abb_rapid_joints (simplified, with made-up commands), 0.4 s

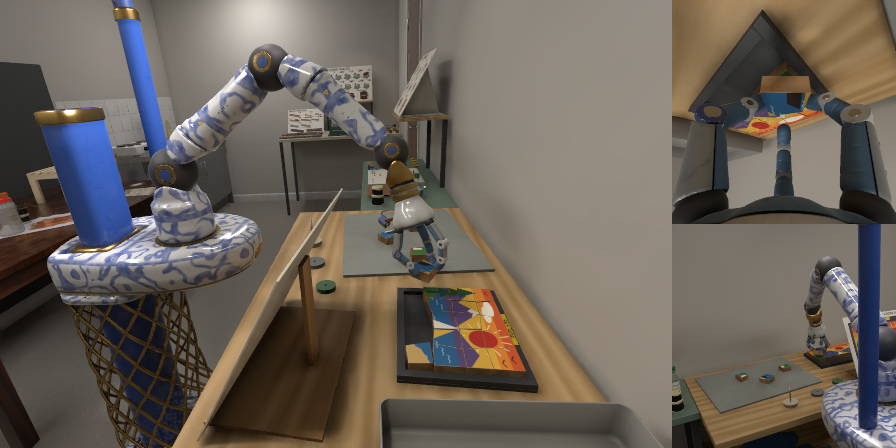R joints -6 45 -19 89 -5 29 -15, 652 -133 89, 29 -30 -91, 94 27 21, 43, tips 0 -31 147, 28 18 146, -21 12 144. Torso joints 590. Base. Camera 531 -817 448, -10 93 -35, 99 8 -6
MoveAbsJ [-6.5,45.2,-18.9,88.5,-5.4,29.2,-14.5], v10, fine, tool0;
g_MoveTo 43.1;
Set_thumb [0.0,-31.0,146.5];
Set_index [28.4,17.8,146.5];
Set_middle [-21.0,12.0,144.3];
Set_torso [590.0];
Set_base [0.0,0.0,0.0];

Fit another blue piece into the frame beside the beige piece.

MoveAbsJ [-3.2,53.2,-28.8,78.2,0.2,41.6,3.6], v300, fine, tool0;
g_MoveTo 28.3;
Set_thumb [0.0,-24.1,144.7];
Set_index [21.6,9.4,143.6];
Set_middle [-21.0,12.4,143.6];
